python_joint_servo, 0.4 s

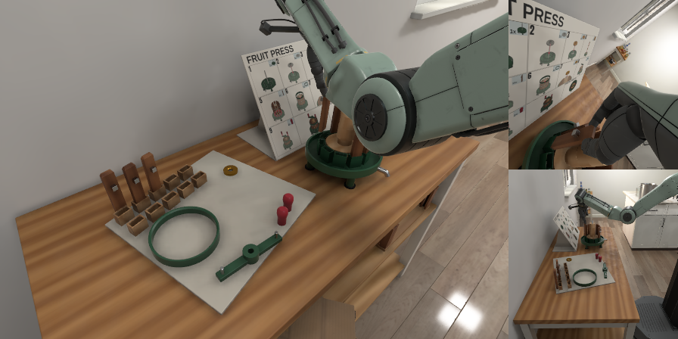R joints 22 42 72 -41 -98 42, 648 -370 231, -23 -9 -97, 17 -98 5, 10, tips 19 36 148, 21 75 150, 8 54 76, -14 51 68. Torso joints 696. Base. Camera 231 245 518, 60 -51 -61, -66 -75 -1
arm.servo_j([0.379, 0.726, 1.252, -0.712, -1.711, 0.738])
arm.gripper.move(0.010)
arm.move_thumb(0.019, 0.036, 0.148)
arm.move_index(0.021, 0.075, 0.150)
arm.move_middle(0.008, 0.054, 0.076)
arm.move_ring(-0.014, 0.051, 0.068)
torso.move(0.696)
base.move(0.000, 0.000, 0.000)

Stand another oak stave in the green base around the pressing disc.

arm.servo_j([0.388, 0.769, 1.157, -0.740, -1.731, 0.832])
arm.gripper.move(0.000)
arm.move_thumb(0.021, 0.054, 0.142)
arm.move_index(0.024, 0.058, 0.145)
arm.move_middle(0.008, 0.054, 0.075)
arm.move_ring(-0.014, 0.051, 0.067)
